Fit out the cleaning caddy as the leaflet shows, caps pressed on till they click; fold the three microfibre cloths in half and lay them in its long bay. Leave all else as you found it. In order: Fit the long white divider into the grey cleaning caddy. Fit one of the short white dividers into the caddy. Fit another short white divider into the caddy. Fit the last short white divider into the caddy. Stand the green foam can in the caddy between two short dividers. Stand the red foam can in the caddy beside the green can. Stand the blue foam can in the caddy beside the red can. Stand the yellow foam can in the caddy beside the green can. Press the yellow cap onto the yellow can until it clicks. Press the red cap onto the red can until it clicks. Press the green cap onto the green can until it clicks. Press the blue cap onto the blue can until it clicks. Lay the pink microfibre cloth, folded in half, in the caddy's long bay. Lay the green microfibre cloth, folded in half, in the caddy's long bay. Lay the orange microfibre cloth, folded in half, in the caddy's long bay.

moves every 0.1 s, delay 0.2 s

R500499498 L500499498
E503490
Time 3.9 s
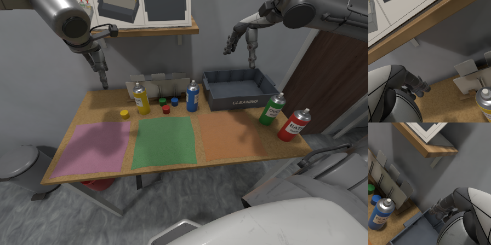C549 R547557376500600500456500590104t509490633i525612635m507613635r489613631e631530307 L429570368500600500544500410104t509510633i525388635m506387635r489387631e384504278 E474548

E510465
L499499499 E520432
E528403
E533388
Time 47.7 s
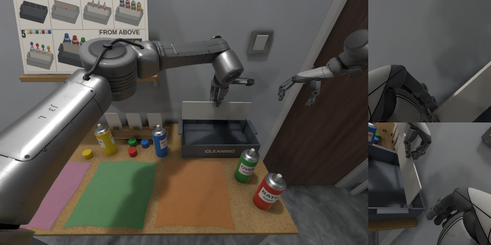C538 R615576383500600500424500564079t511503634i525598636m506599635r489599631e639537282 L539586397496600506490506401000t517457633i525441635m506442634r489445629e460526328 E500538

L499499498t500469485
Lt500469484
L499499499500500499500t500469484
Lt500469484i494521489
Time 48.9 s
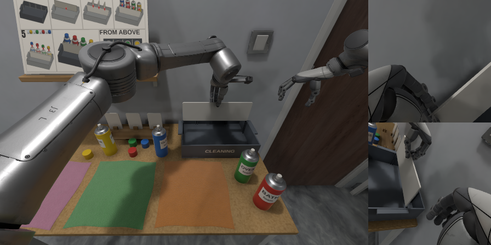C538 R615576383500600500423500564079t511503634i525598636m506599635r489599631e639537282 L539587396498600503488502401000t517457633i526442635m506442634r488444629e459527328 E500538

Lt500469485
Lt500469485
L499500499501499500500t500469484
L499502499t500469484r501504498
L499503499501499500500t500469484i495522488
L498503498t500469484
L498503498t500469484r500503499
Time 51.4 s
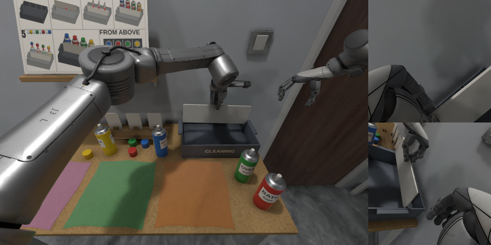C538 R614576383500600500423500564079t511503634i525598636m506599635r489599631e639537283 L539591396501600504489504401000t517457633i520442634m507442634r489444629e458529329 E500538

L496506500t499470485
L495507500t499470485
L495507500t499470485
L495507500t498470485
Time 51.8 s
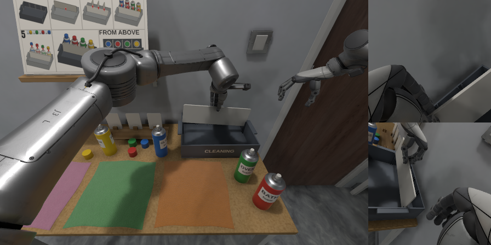C538 R614576383500600500424500564079t511503634i525598636m506599635r489599631e639537283 L540594396501600504489504401000t517457633i520441634m507442633r489444630e458530329 E500538

L495507499t498470485
L498499499500500500500t498470485
Lt498470485
L498499500t498470485m499506498r500504498
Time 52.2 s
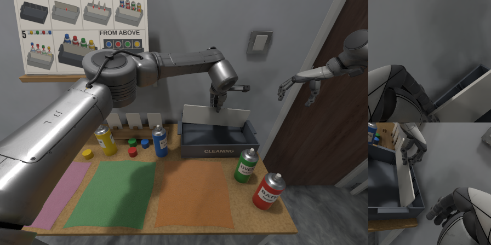C538 R614576384500600501423500564079t511503634i525598636m506599635r489599631e639537283 L540594397501600504489504401000t517457633i520441634m507442633r489444630e459531330 E500538

Lt498470485
Lt498470485
Lt497470485
Lt497470485
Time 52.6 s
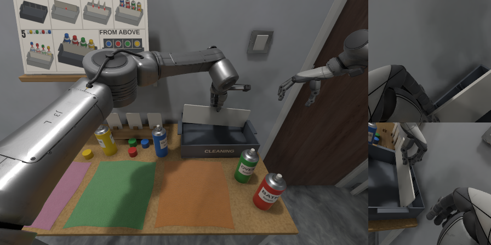C538 R614576383500600500423500564079t511503634i525598636m506599635r489599631e639537283 L540594396501600504489504401000t517457633i520441634m506442634r489444630e459530329 E500538

L497498499500500499500t497470485
L497496499501500498500t497470485
L496495498501500497500t497470485
L496494498500500497500t497470485
L496495499500500497500t496470485
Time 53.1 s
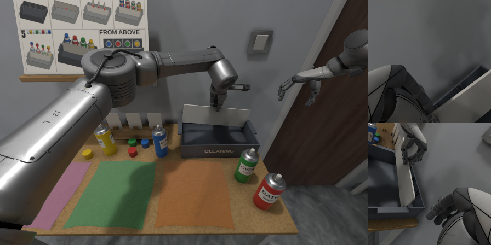C538 R614576383500600500423500564079t511503634i525598636m506599635r489599631e639537282 L540593396503600504489505401000t517457633i520441634m506442634r489444630e457530329 E500538

L496496499500500497500t496470485
L496496499500500497500t496470485
L496497499500499497500t496470485
L496499499500499497500t496470485
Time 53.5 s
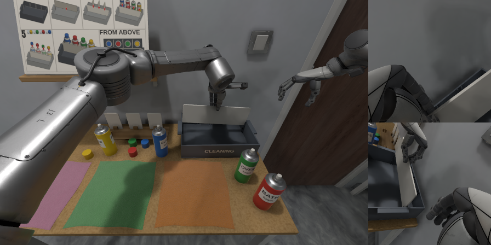C538 R615576383500600500423500564079t511503634i525598636m506599635r489599631e639537282 L539592396507600504489505401000t517457633i520441634m506442634r489444630e454530330 E500538

L496500499500500497500t496470485
L495500499t496470485r500503499
L495500499500500498500t495470485i501521490
Lt495470485
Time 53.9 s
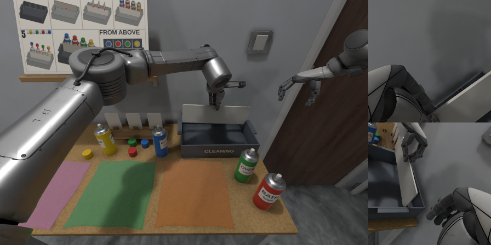C538 R614576383500600500423500564079t511503634i525598636m506599635r489599631e639537282 L538591396511599504489505401000t517457633i520441634m506442634r489444630e451530330 E500538

L495500499500499499500t495470485
L498499499500500500500t495470485
L499500499500500501500t495470485i499521490
Lt495470485
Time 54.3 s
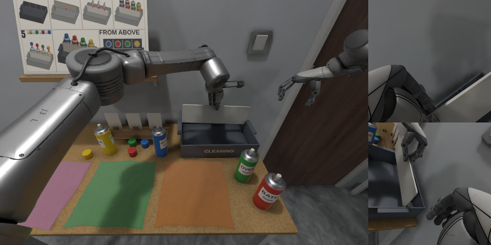C538 R614576383500600500423500564079t511503634i525598636m506599635r489599631e639537283 L538591396512599504489506401000t517457633i521441635m506442634r489444630e450530330 E500538

Lt494470485i498520490
Lt494470485i496518492
Lt495470484i495517492
R498499499500499500500 Lt495470485i494516493
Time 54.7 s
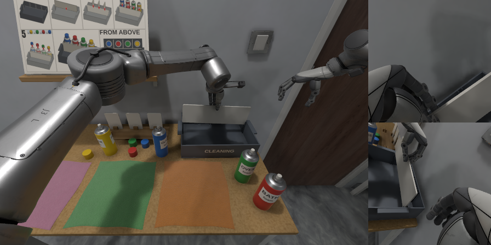C538 R615576383500600500423500564079t511503634i525598636m506599635r489599631e639537282 L538591396511599504490505401000t517457633i528442635m506442634r489444630e451530330 E500538

R496499501501497501500 Lt495469484
R493500504501495502500 L498500500500500501500t495469485i494517492
R489501507501492503500 Lt495469485
R486501509502490503500 Lt495470485i494518491
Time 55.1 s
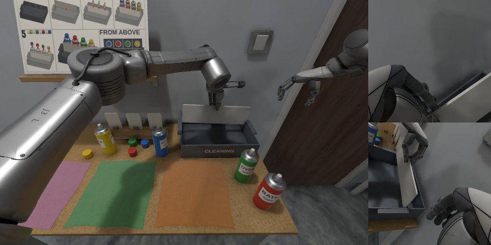C538 R614576384499600501422498562079t511503634i525598636m506599635r489599631e638538284 L538591396511599504490505401000t517457633i528441635m506442634r489444630e452530330 E500538

R484500511503488504500 L498499499t495469485i493517492
R484501511503487505500 Lt495469485
R484502511502487504500 Lt496469485m500505498
R484502511502488504500 Lt496469485i493519491
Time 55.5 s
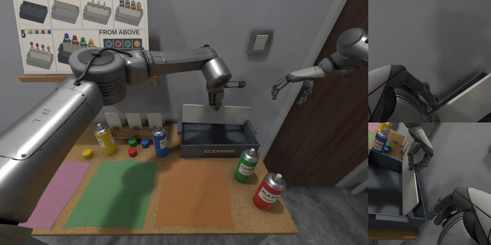C538 R608577389492600504413492548079t511503634i525598636m506599635r489599631e633541293 L539592396510599504490505401000t517457633i529441635m506442634r489444630e452530330 E500538

R485501510502489504500 Lt496470485
R488500507502491503500 Lt496470485i494520490
R491499505501493502500 Lt496470485
R493499503501495501500 Lt496470485i496521489m500506497
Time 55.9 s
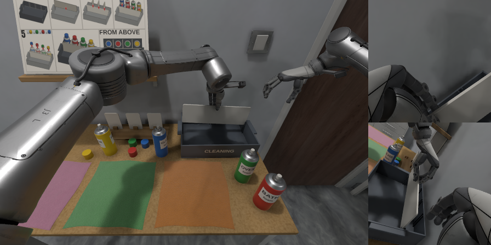C538 R602578394485599505406484532079t511503634i525598636m506599635r489599631e625544302 L539592396510599504490505401000t517457633i527441635m506442634r489444630e452530330 E500538

Lt496470485i502521489
R498499499 Lt495470485
Lt495470485i499520490
Lt495470485
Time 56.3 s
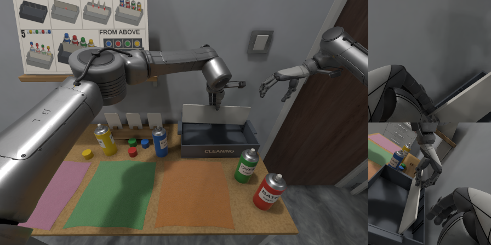C538 R600579396483598505405483526079t511503634i525598636m506599635r489599631e623544305 L539592396510599504490505401000t517457633i522442634m507442634r489444630e452530330 E500538

Lt495470485
L499499499t495470485
L500499499t495470485
Lt495470485
Lt495470485
L499499498500501498500t495470485
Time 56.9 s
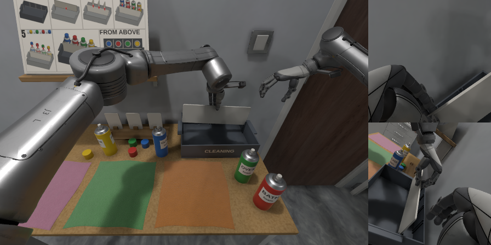C538 R600579396483598505405483526079t511503634i525598636m506599635r489599631e623544305 L539592396510599504490505401000t517457633i523442634m507442634r489444630e453530330 E500538

L498499498t495470485
L498500498t495470485
L498500499501500499500t495470485
L498500499500500498500t495470485
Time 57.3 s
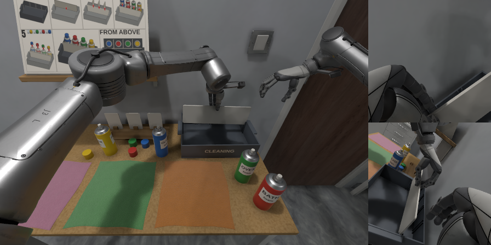C538 R600579396483598505405483526079t511503634i525598636m506599635r489599631e623544305 L539592396511599504489505401000t517457633i523442634m507442634r489444630e452530330 E500538

L498500498500500498500t495470485
L498500498t495470485
L498500498500500499500t495470485
L498500499500500498500t494470485
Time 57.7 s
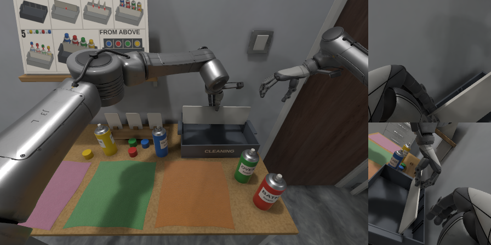C538 R600579396483598505405483526079t511503634i525598636m506599635r489599631e623544304 L538593396513599504490506401000t517457633i523442634m507442634r489444630e450531330 E500538

L498500499t494470485i498519491
Lt494470485
L499499498500500499500t494470485i497518492
L499499498t495469485i492513494
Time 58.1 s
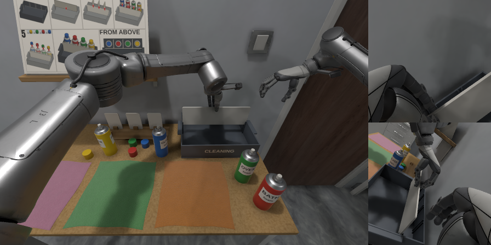C538 R600579396483598505405483526079t511503634i525598636m506599635r489599631e623544304 L538594396515599504490506401000t517457633i528442635m507443634r489444630e449531331 E500538

Lt495468485m499504498
Lt496467484i491514494
Lt496468484i494520491m499507497
L498499499t495469485i495521490
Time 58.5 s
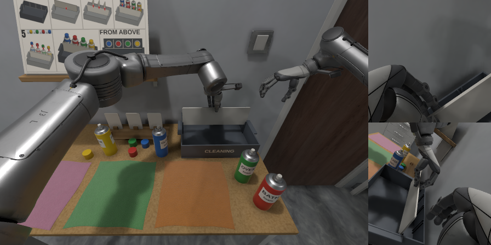C538 R600579396483598505405483526079t511503634i525598636m506599635r489599631e623544305 L538594396516599504490506401000t517457633i526441635m506442634r489444630e449531331 E500538

L498501499t495469485
L499503499t495469485
L499504498t496468484
L499504498t496468484
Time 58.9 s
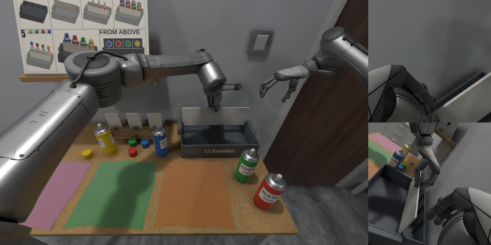C538 R600579396483598505405483526079t511503634i525598636m506599635r489599631e623544305 L538595396516599504490506401000t517457633i527441635m506443634r489444630e449532331 E500538

L499504498t496468484
L499504499t496468484
L499505499t496468484
L499505498t496468484
